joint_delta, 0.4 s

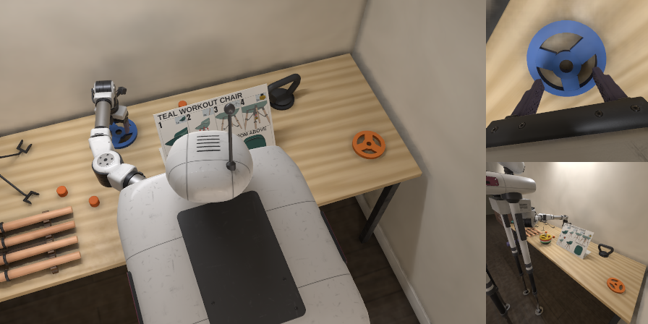R joints -44 81 92 57 97 83 19, 878 180 776, 1 1 -100, -53 -85 -1, 81. Torso joints 618. Base. Camera -388 144 2395, 50 -20 -84, -33 -94 2

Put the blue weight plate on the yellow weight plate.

R513474513470511470517500
